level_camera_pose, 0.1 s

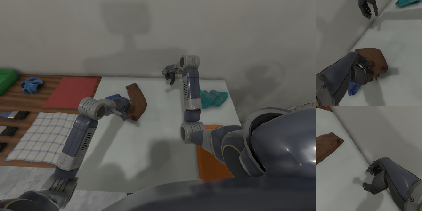R 71 529 528, -1 100 1, -42 -1 91, 36, tips 15 21 124, 21 72 125, 4 73 125, -13 73 122, -28 75 109. L -173 559 316, 0 100 0, -36 0 -93, 3, tips 16 -40 122, 21 -58 125, 4 -58 125, -13 -55 122, -28 -56 109. Base. Head -17 57. Camera 1432, 0 84 54, 100 0 0
R518632382499600501458499591036t500500500i500500500m500500500r500500500l500500500 L457640329500600500464500407003t500500500i500500500m500500500r500500500l500500500 B500500500 E500500

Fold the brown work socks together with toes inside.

Rt500501500 L458638333500600500469500405000t501489496i499507498m500502499
